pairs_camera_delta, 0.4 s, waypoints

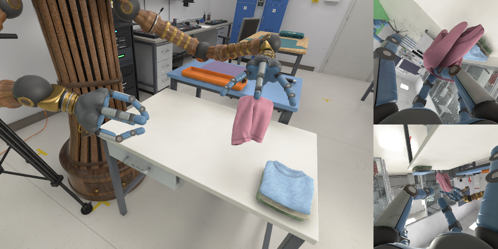R -138 -4 579, 90 29 32, 27 -96 10, 21, tips 0 -20 178, 146 0 157, 0 21 179, -146 0 157. L 240 -95 659, -36 83 -42, 24 52 82, 0, tips 0 7 176, 115 0 177, -5 -13 179, -115 0 177. Base. Camera 1231, 6 -82 -57

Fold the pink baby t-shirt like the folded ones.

R: position x=+0 y=+0 z=+0 grip=+1 index index_x=+0 index_y=+0 index_z=+0 middle middle_x=+0 middle_y=+0 middle_z=+0 ring ring_x=-1 ring_y=+0 ring_z=-1 | L: position x=+0 y=+0 z=-1 rotation rx=+0.0 ry=-0.1 rz=-0.1 grip=-1 thumb thumb_x=+0 thumb_y=-21 thumb_z=-15 index index_x=+0 index_y=+0 index_z=+0 middle middle_x=+4 middle_y=+36 middle_z=-28 ring ring_x=-1 ring_y=+0 ring_z=+0 | base forward=+0 left=+0 turn_left=+0.0
